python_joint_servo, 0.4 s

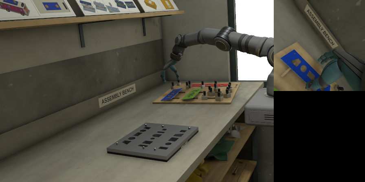R joints 11 69 -38 35 55 62 -46, 650 -198 105, -16 -3 -99, 98 13 -16, 65, tips 13 1 105, 18 78 106, 3 78 105. Torso joints 526. Base. Camera -111 1371 433, 52 -83 -21, -85 -51 -10
arm.servo_j([0.196, 1.198, -0.667, 0.613, 0.955, 1.083, -0.806])
arm.gripper.move(0.065)
arm.move_thumb(0.013, 0.001, 0.105)
arm.move_index(0.018, 0.078, 0.106)
arm.move_middle(0.003, 0.078, 0.105)
torso.move(0.526)
base.move(0.000, 0.000, 0.000)

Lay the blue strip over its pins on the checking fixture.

arm.servo_j([0.211, 1.265, -0.655, 0.554, 0.958, 1.059, -0.790])
arm.move_thumb(0.013, 0.000, 0.105)
arm.move_middle(0.004, 0.078, 0.105)
